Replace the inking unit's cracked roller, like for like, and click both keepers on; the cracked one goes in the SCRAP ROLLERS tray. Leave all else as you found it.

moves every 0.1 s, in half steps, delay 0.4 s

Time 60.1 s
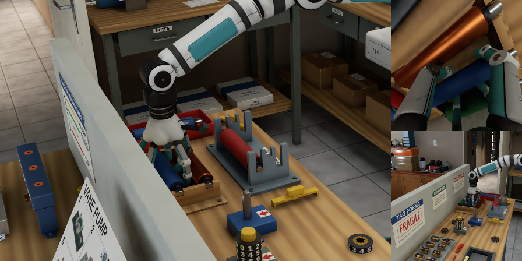C527 R466701595500600500406500466070t500478646i563479647m532544647r468544647l437479647e557603628

Ri489505500m501501499l511505500
Ri489505500l511505500
Ri489505499l511505499
Ri488506499l512505499
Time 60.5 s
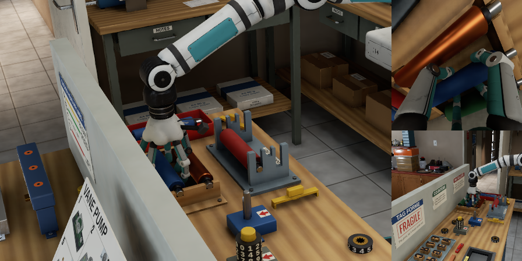C527 R466701595500600500406500466060t500479646i553481647m527538648r473538648l447481647e557603628

Ri488506499l512506499
Ri488506500l512506500
Ri488506500m501499500l512506500
Ri487507499l513507499
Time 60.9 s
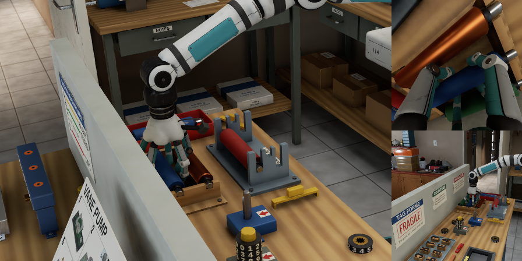C527 R467701595500600500406500466064t500479646i543484647m528541647r471541647l456484647e557603628

Ri486508499l514508499
Ri491507498m500498500l510507498
Rt500505498i491507495m496492498r504492498l509507495
Rt500510495i484510491m491484496r510484496l515510491
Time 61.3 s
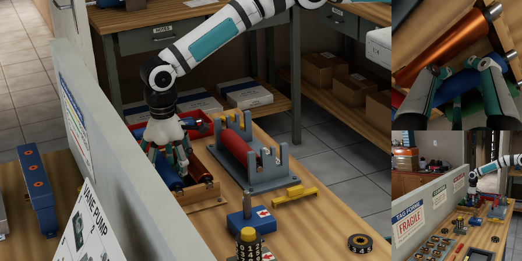C527 R467701595500600500406500466065t500479646i535485648m528541647r471542647l465485648e557603628

Rt500515491i476512486m485477492r515477492l523512486
Rt500512493i477513487m486477492r515477492l522513487
Ri483513490m486478492l517514490
Ri492513495m486477492r514477492l509513495
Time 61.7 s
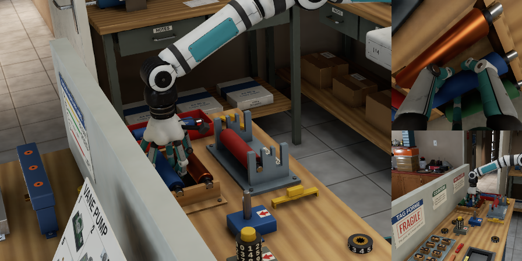C527 R467701595500600500406500466063t500481646i530486648m528541647r472541647l470486648e557603628

Rl507513495
Ri494513495r514476491l507514495
Ri493514495
hold
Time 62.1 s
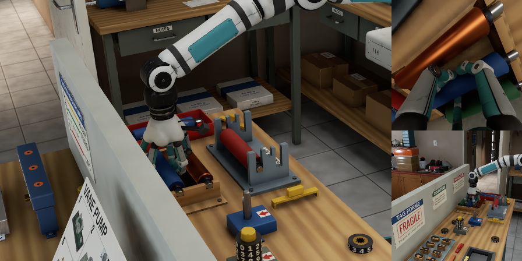C527 R467702595500600500406500466057t500486643i518486643m526540646r474540646l480486643e557603628

Ri494515495m486476491l507515495
R498484501
R501470502i495516495r513476491l506516495
R501450502
R502432503
R505422503i495516496l506517495
R509420505
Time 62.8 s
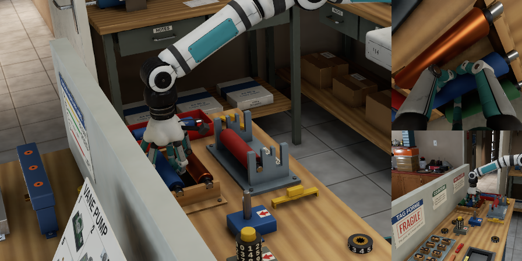C527 R467702595501600500406501466057t500486643i519486643m526540646r474540646l480486643e557603628

R521438511498500504500
R542468518496500508500i496517495m487476491r512475491l505517495
R557488524496500508500
R564492526497500510500
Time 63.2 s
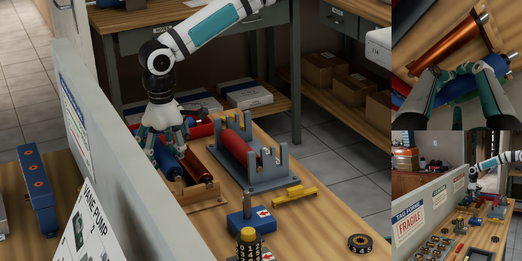C527 R467690595500600500406500466057t500486643i519487643m526540646r474540646l480487643e559595629

R571494528494500512500i497517496m488475491l504518495
R582494532494500515500t500508496r512475491l504518496
R594496538494500515500
R603496541494500515500t500507496i498518496l503518496
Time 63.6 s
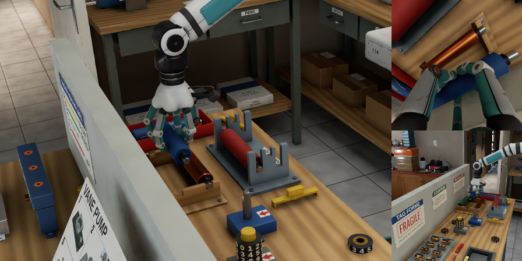C527 R475682598496600498406495466057t500487643i519487643m526541646r474541646l480487644e566579631

R608498542494500518500l503519495
R610498543494500518500
R608498542494500515500l503519496
R601498540494500515500
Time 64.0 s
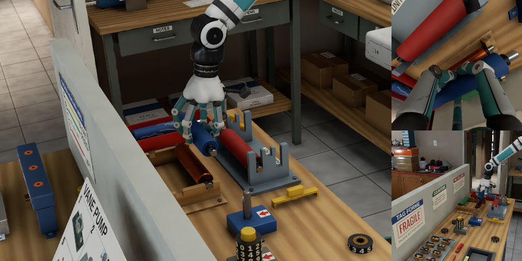C527 R491682604485599494407484466057t500487643i519487644m526541646r473541646l480487644e579561636

R583504534494500512500r511474491
R557512524496500508500
R530512512
R511504504m488474491
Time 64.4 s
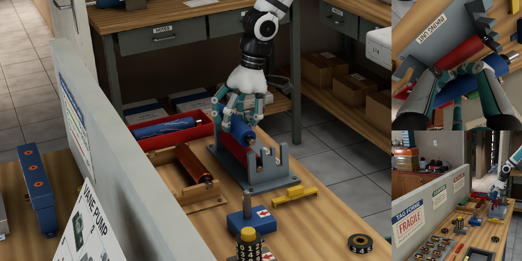C527 R514682613472595490410470467057t500487643i519488644m526541646r474541646l480488644e597547643

R502498503500500500500
hold
hold
R503510500496500508500
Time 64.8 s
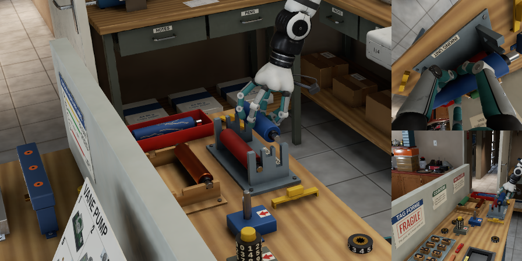C527 R527684617466593487413463468057t500487643i519488644m526541646r473541646l479487644e604543645

R502524503496500514500
R504534505495500517500i498517496
R502534503492500519500
R504538502491500520500i498517497
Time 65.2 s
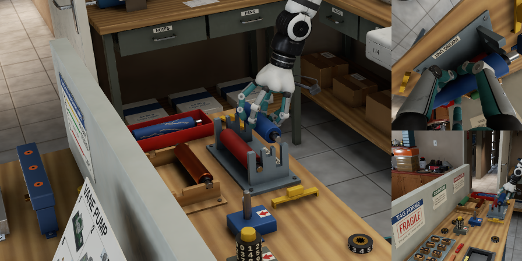C527 R527685617465593487413463468057t500487643i519488644m526541646r473541646l479487644e604543645

R501542502492500519500
R501532502494500515500
R501524502496500511500m488474490r511474490
R501520502498500507500
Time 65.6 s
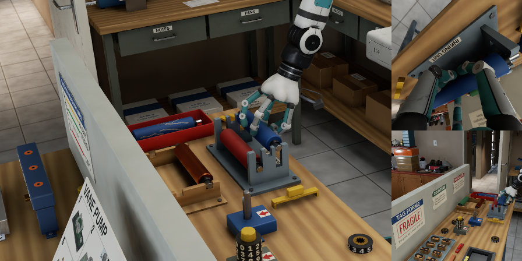C527 R527692617453587483419450470057t500487643i519487644m526541646r474541646l480487644e599545644

R501520502
R502512503l503519495
hold
hold
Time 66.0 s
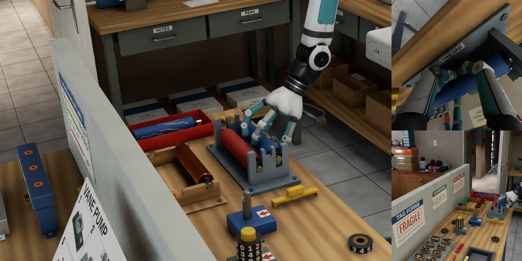C527 R527700617445581480424441472057t500487643i519487644m526541646r474541646l480487644e590551640

Rt500497499i500508498m495487497r505487497l500510498
Rt500493500i504499500m506508501r494508501l496499500
Rt500494499i506498501l494498501
Rt500495500i506499501m506508501r494508501l494499501
Rt500500501i507499501m506508500r494508500l493499501
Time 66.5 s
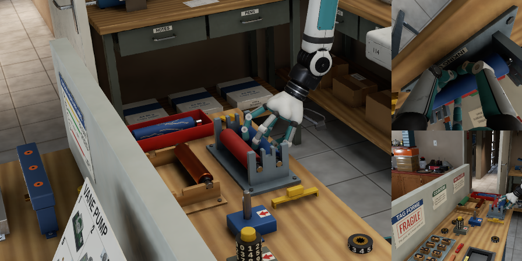C527 R527702617444581480424441472057t500487643i519487644m526541646r474541646l480487644e587553639

Rt500502501i507498502m506507500r494507500l493498502
Ri507498501r495506499l493498501
Ri507497501m505505499r495505499l493497501
hold
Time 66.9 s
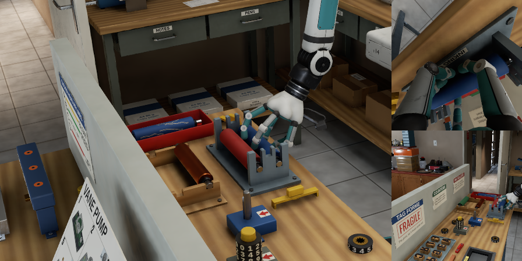C527 R527702617444581480424441472071t500481642i524486644m530546646r470547646l475486644e587553639

R500502500i507497501m498496500r503496500l493497501
R500500500i507498501m496493500r505494500l493498500
Ri507498501m495492500r507492500l493498501
R502496503500500497500i518494499m493491500r509490500l482494499
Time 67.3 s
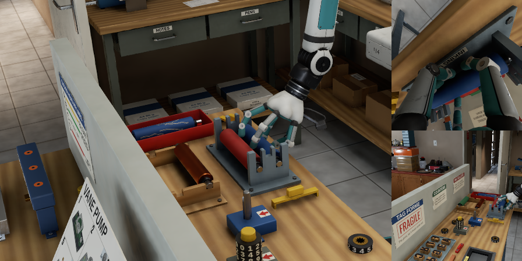C527 R527702617444580480425440473079t500482643i531484646m533552646r465553646l468484646e587553639

R509482505503500490500i518494499m493493500r509492500l482494499
R516462508506500485500t500499501i520495498m499500500r503497500l480495498
R519440508508500481500t500498502i514499499m504504501r496503501l487499499
R513426507508500478500t500497503i509502501m507505501r492505501l492502501
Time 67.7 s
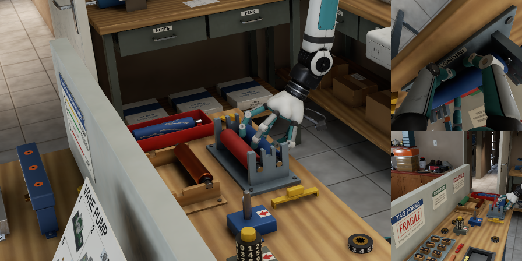C527 R527702617444580479425440472073t500482643i539481647m533548646r467549645l460481646e587553639

R490424500509500475500t500497502i505503501m506504501l496503501
R467428490509500473500r496503500
R435450475509500473500t500498501
R403474464509500473500r499501500
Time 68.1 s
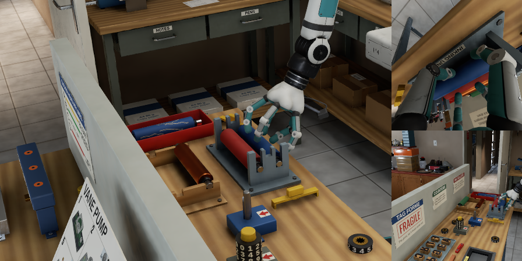C527 R530695618452586482419449470065t500481644i559476645m529544646r473543646l440476645e597547643

R389494460510500474500r499500500
R389498460509500475500
R397498464508500478500
R406498468508500481500
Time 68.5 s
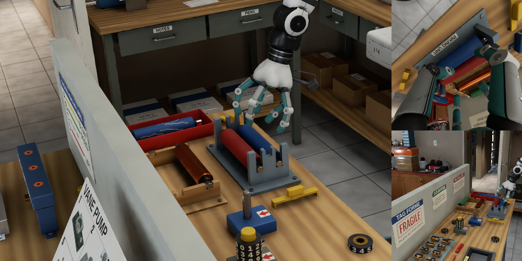C527 R526681617467593487412464468076t500479646i564478646m534548647r466547646l436478646e604543645

R414502469506500482500
R430526473504500486500
R451550483503500490500
R474554493502500496500
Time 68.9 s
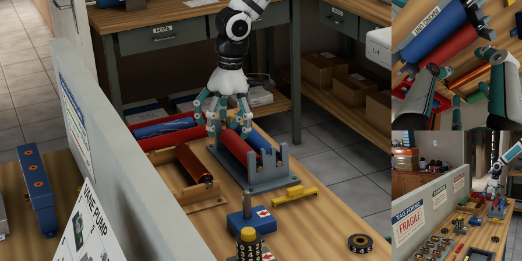C527 R503680608486599494407485466077t500478647i564479646m534548647r466548646l436479646e584556638

R492544499
R501522502
R502506503
hold
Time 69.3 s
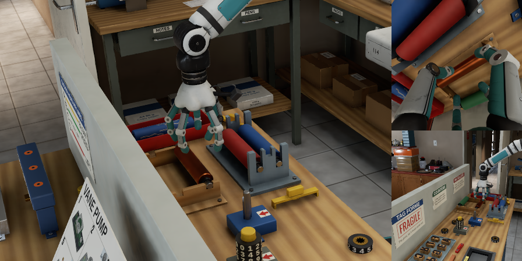C527 R486686602500600499406500466077t500478647i564479646m534548647r466548646l436479646e570573633

hold
R501512502
R501524502
R500528500
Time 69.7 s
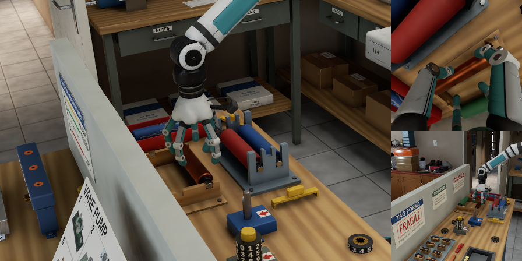C527 R484693602500600500406500466077t500478647i564479646m534548647r466548646l436479646e567577632

R501526502
R502524503
R502520503
R501512502
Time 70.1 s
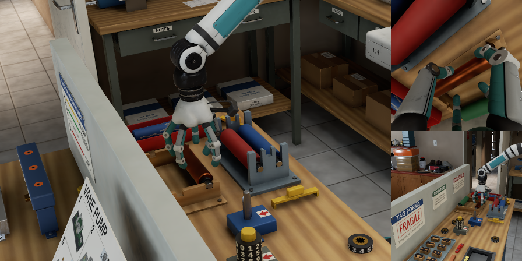C527 R484695602500600500406500466077t500478647i564479646m534548647r466548646l436479646e566579632

R501504502
hold
hold
Ri496502500m498497500r502497500l504502501
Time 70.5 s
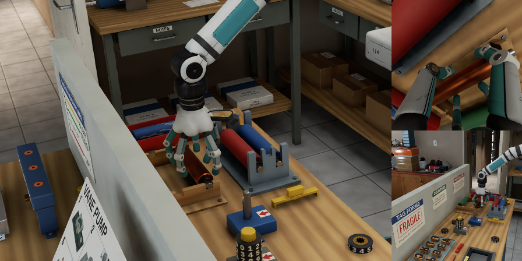C527 R484700601500600500406500466077t500478647i564479646m534548647r466548646l436479646e565582631

Ri493503500m496494500r504494500l508503501
Ri490504500m494492500r506492500l511504500
Ri489504500m494491500r507491500l511504500
Ri489504500m493490500r507490500l511504500
Ri489504500m493490500r507490500l511504500
Ri489504500m501500500r499501500l511504500
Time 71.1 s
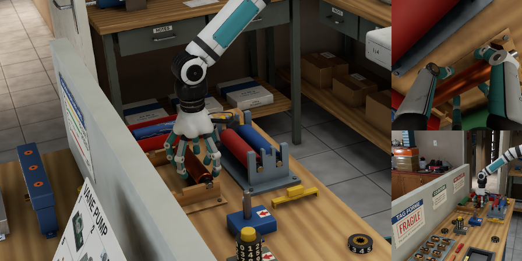C527 R484702601500600500406500466074t500478647i561480646m533546647r467546646l439480647e564582631

Ri489504500l512504500
Ri489504500l512505500
Ri489504500l512505500
Ri489505500l512505500
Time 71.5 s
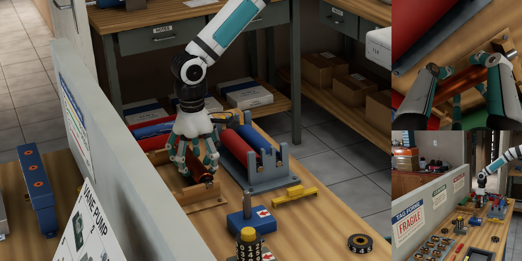C527 R484702601500600500406499466060t500478647i549484646m526537647r473537647l452484647e564582631

Ri488505500l512505499
Ri488506500l512506499
Ri489506499l507504499
Ri493505499l507505499
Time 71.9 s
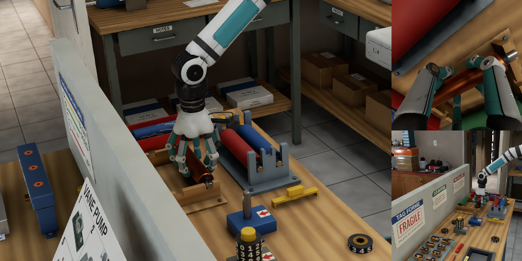C527 R485702602500600500406500466064t500478647i538486647m528540647r472540647l463487647e564582631

Rt500502499i496504497m499497499r501497499l504504497
Rt500507497i489507494m494490497r506490498l511507494
Rt500513493i481509489m488482494r511483495l519510489
Rt500515491i476511486m484477491r515477492l523512486
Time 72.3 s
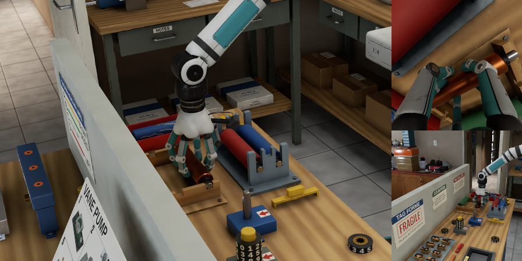C527 R485702602500600500406500466065t500478647i528488648m529541647r471541647l473488648e564582631

Rt500511494i481511488m486478492l519512488
Rt500507497i488511493l512512492
Rt500506497i492511494m490478492r511478492l509512494
hold
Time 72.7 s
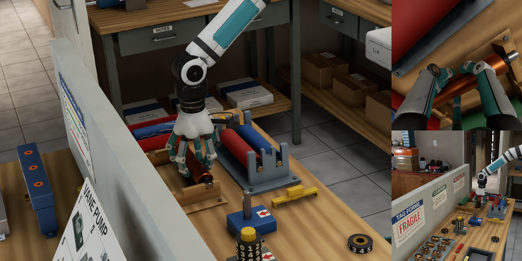C527 R484702601500600500406500466058t500484644i521488645m527539646r473539646l479488645e564582631

Ri492512494r510478492l508513493
Rm491477492
hold
hold
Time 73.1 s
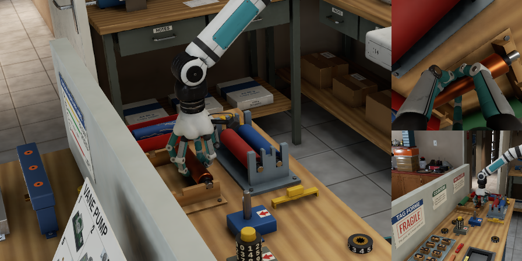C527 R484702601500600500406500466052t500488642i513488642m523538646r476538646l487488642e564582631

R501478502i493513494r509477492l508514493
R501460502
R502440503i493514494m491476492l507515494
R504426505
R505420503
R513428507
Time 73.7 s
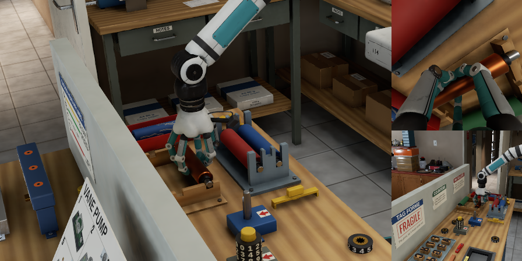C527 R484700601500600500406500466052t500488642i513488642m523538646r476538646l487489642e565582631

R549452520i494515494m492476492r508476492l507516493
R583474534
R603486541
R606490541m493475492l506517494
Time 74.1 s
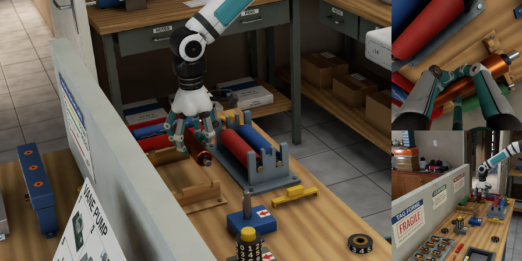C527 R485686602500600500406500466052t500488642i513488642m523538646r476538646l487489643e569574632

R601494540
R590496536i495516495r507475492
R567504526
R541510516l506518493
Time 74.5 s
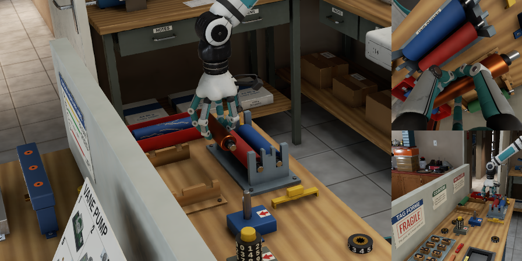C527 R503681608499600500406499466052t500488642i513489642m523538646r476538646l487489643e580561636

R519506508
hold
Ri495517494m493474491r506475491l505519493
hold
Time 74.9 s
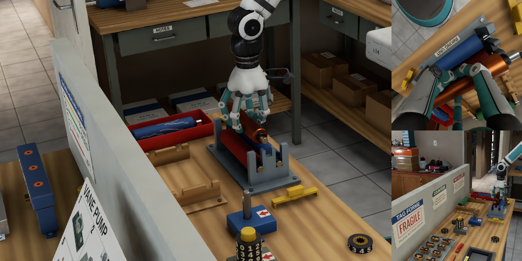C527 R520683614499600500406499466052t500488642i513489643m524538646r476538646l486489643e590551640

R500498503i496518494m494474492r506475492l505519494
R500508503500502500500
R500520503
R501522502498502501500
R501520502i496518495r505474491l504520494
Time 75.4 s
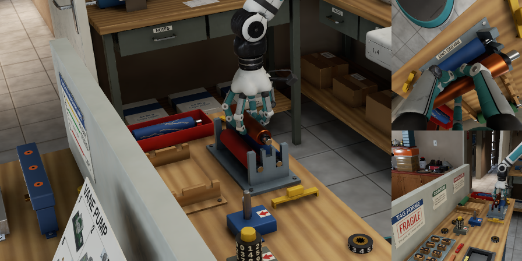C527 R521684615500600500406500466052t500488642i513489643m524538646r476539646l486489643e591551640

R502518503m494473491r505473491
R500516503
R498506501
Ri497519495
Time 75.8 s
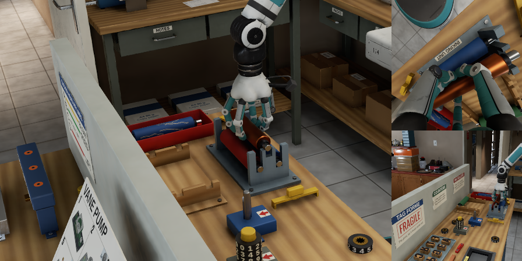C527 R521688615500600500406500467052t500488642i513489642m524538646r476539646l486489643e588553640

hold
hold
Rt500493500i504499500m506508501r494508501l496499500
Rt500494499
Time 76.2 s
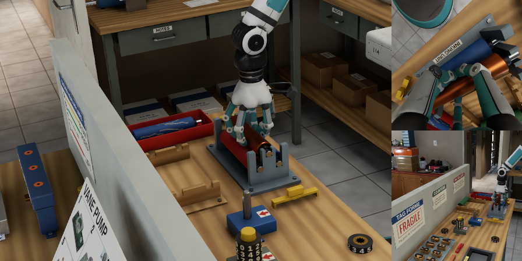C527 R521692615500600499406500467052t500488642i513489643m524538646r476539646l486489643e586554639

Rt500494499m506508501r494508501l496499500
Ri505501500m506508501r493508501l495501500
R501500502t500501501i505502500m505506500r494507500l495502500
Ri506504500m503504499r495506499l494504500
Ri506505500r498503499l494504500
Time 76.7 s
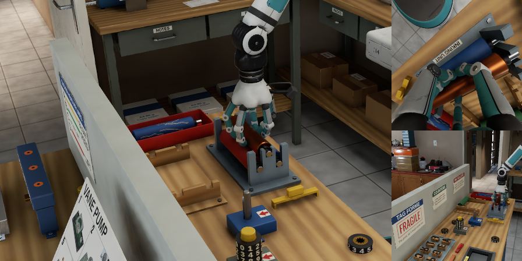C527 R521692615500600499406499467059t500485641i515487643m526541646r474542646l484487643e586554639

Ri506505499r500500499l494504499
hold
hold
hold
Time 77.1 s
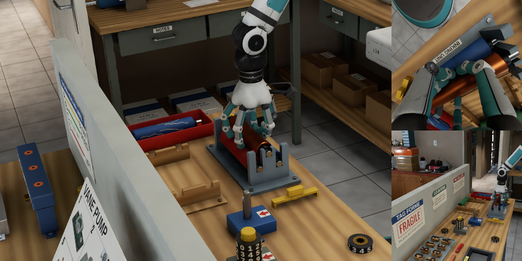C527 R521692615500600499406500467074t500482641i519486642m532549647r468549647l481487643e586554639

hold
hold
hold
R500476503i519490503r501500500l481489503
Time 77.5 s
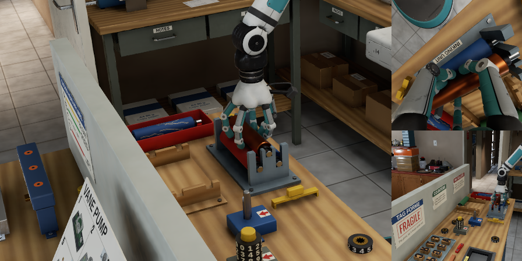C527 R521692615500600499406500467074t500484642i524488641m533550646r467550646l475488642e586554639

R500454503i520487504l481487503
R502436503i520485503l481484502
R505434503t500498502i523493501m500499500r499499500l478493500
R504440502t500496504i524499500m501499501r498498501l476499500
R502454503t500496504i518504500l482504501
R500474503t500496502i509504500m501499500l491504501
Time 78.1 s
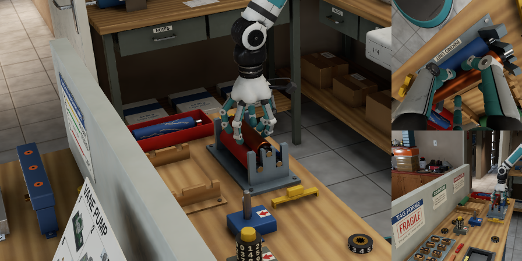C527 R521687615500600499406499467074t500484642i536481644m533550646r468551646l463481644e589552640

R500490503t500498501i503503501m501499500
Rl500502501
Rt500499501i500501501
Ri500501500r499499500l499501501
